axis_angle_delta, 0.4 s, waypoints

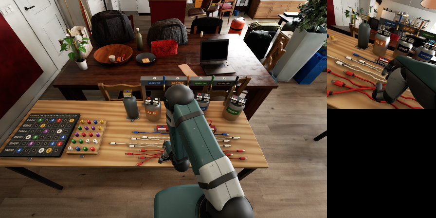R 412 172 94, 13 43 -89, 99 -11 9, 14, tips 18 26 106, 17 68 107, 6 44 74. Base. Camera 18 172 949, 65 -1 -76, -1 -100 0

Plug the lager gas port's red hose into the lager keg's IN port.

position: -4.5 12.5 -2.5; rotation: -0.35 0.04 0.93 28.5; gripper: 1.5; thumb: 0.0 0.0 0.0; index: 0.0 0.0 0.0; middle: 0.0 0.0 0.0
base: 0.0 0.0 0.0
